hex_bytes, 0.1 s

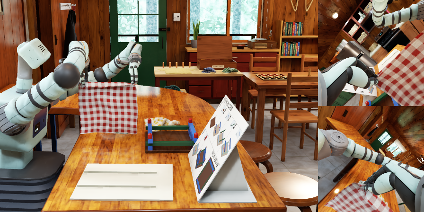R -344 345 1815, 0 99 17, 3 -17 98, 0, tips 12 33 104, 18 40 105, 3 40 105. L -115 346 1810, 5 93 -37, -12 37 92, 0, tips 13 -32 105, 18 -42 105, 3 -36 104. Base. Camera 1626, 0 24 97, 100 0 0

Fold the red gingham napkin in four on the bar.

7FC84F821800800800FFF8008008008008008008008008007EE84D7F17EC7F7802FFF800800800800800800800800800800800800
